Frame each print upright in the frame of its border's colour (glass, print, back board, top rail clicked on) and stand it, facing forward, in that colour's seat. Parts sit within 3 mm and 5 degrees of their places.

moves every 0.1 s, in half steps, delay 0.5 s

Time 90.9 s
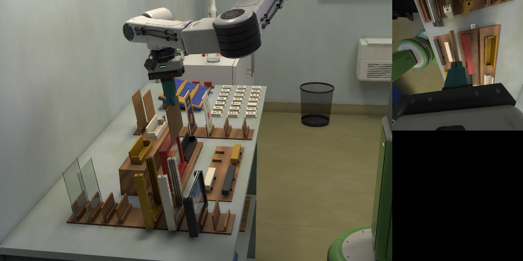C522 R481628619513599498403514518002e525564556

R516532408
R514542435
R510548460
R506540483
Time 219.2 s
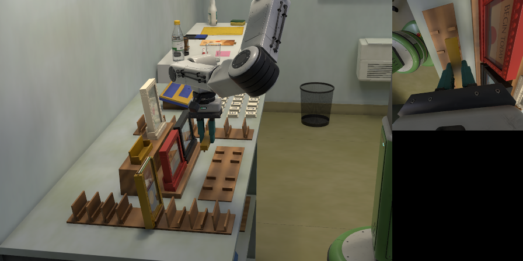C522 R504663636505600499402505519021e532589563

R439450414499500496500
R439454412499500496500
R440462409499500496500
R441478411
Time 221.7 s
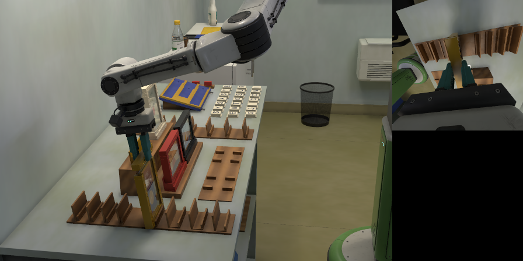C522 R461651579514599497403514518021e527566556

hold
R500500500
hold
hold
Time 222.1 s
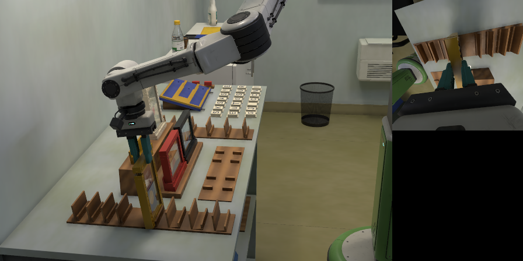C522 R462653579514599497403514518021e527566556

R500504500
R502510499
R504514500
R504518500
R504524500
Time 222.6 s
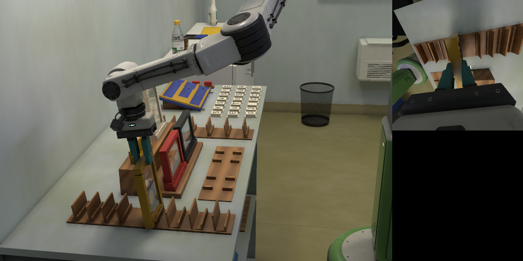C522 R462654579514599497403514518021e527567556

R506530500
R508532499
R508534499
hold
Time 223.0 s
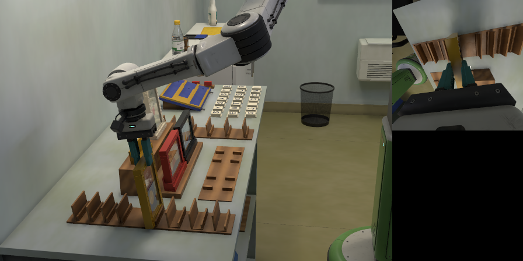C522 R462655579514599497403514518021e527567556

hold
R506518500
R503504501500500500500
R500492500
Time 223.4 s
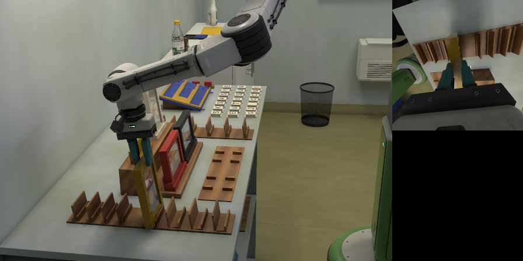C522 R462655579513599497403514518021e527567556

R498478501
R493454503e493468494
R490436508
R487418522
R482408537
R479414557
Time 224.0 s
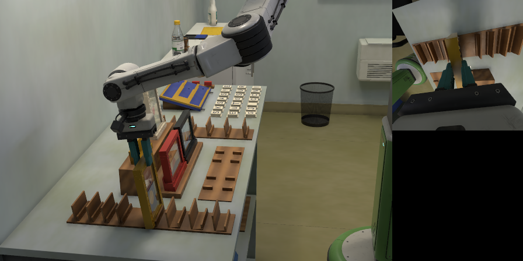C522 R462655579513599497403514518021e527568556

R478424572e464488512
R477438586e456508519
R478448594501500502500e449510524
R479458598e444510528
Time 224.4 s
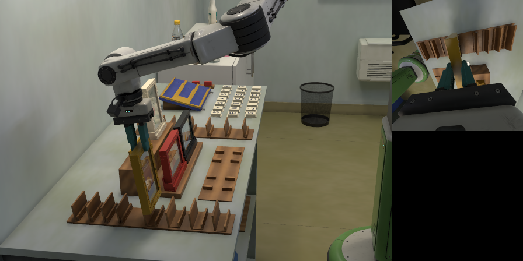C522 R460642581514599497403514518021e526560555

R483462601e438512534
R486468604e435504538
R490474604e436498539
R496490598e440494540
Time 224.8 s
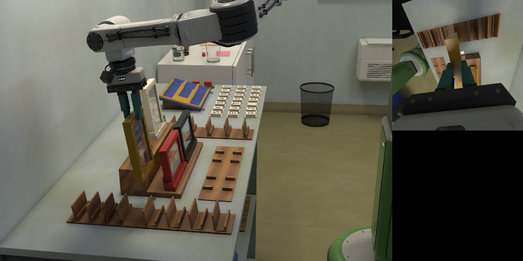C522 R455626595513599497403514518021e519557557

R501506587501500502500e450494536
R502524568e463508531
R506534549e474522527
R504532528e487520516
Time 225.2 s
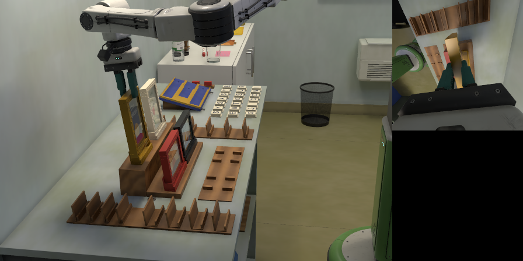C522 R451618616512599497402513518021e506558564

R504524511
R503510501
hold
R500498500
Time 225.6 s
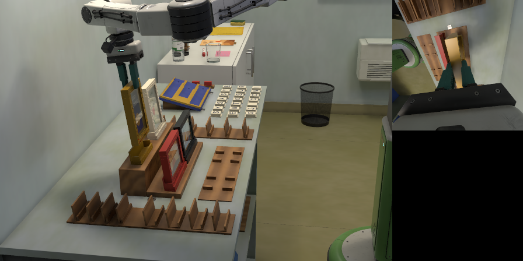C522 R450619635512599497402512518021e495558571

hold
hold
hold
R494500502
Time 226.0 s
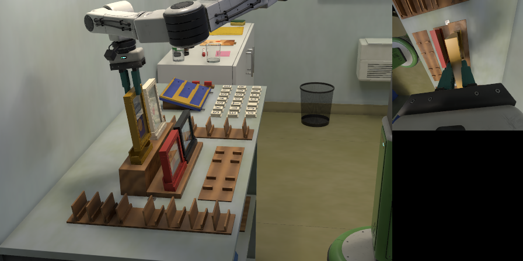C522 R451625638512599498402512518021e493562573

R490504502
R488506502
R488506502
R492508501
R496510501
R500510500
R500512500
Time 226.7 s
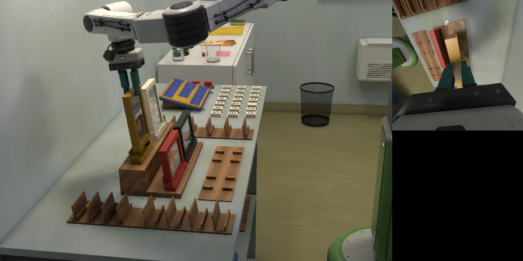C522 R450625639512599498402512518021e493562574

R502512499
R502510499
hold
hold
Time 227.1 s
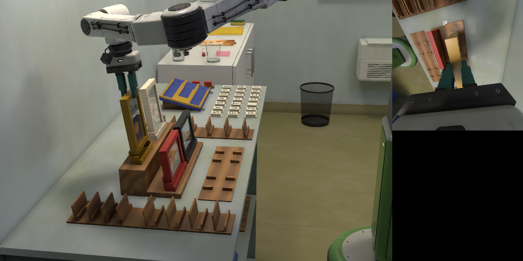C522 R448627639512599498402512518021e492563575

hold
R500504500
R500510500
R500514500
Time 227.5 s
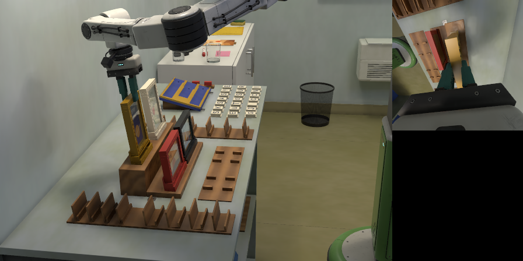C522 R449630639512599498402512518021e492565575

R502514499
R502514499
R502510499
R500506500
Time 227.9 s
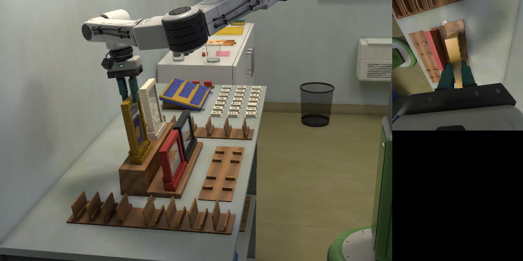C522 R449631639512599498402512518021e492565575

hold
hold
R500506500499500503539
hold
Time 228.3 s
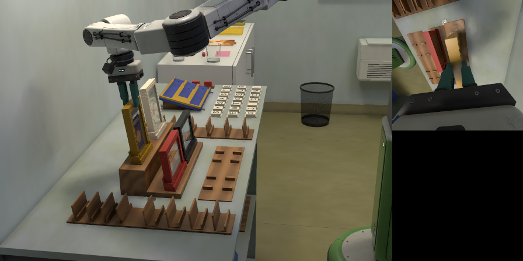C522 R449634639512599498402512518021e493567575

hold
hold
hold
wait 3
R501494502
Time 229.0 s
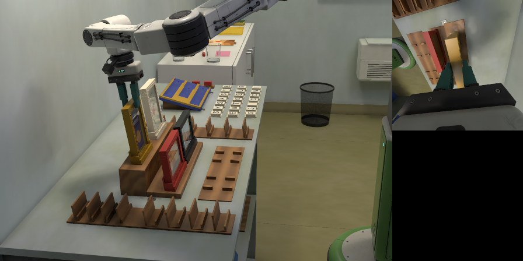C522 R449635639512599497402512518030e493567576

R499484503
R496470501
R496454500e493470498
R498438501e495462493
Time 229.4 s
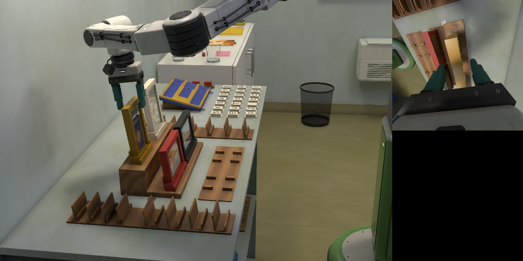C522 R449635639511599497402512518060e493567576

R504430499e497460493
R518430497
R538432494e519480478
R554444490e530492472
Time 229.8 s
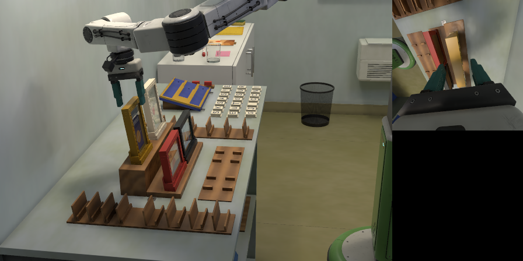C522 R449632639511599497402512518060e492566575

R566458488e536508471
R566472488
R554484490
R534492494
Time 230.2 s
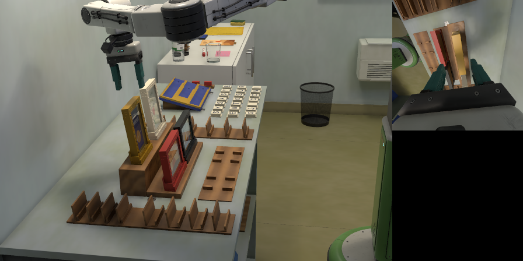C522 R450618639511599497402511518060e492558574

R514498497
hold
hold
hold
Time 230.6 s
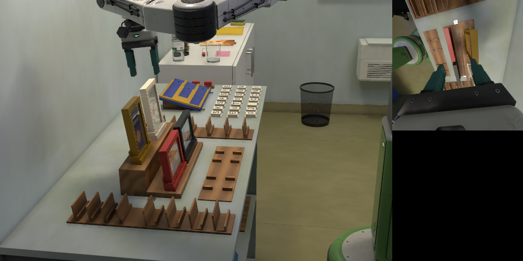C522 R463609636511599497402511518060e499558568

hold
hold
hold
hold
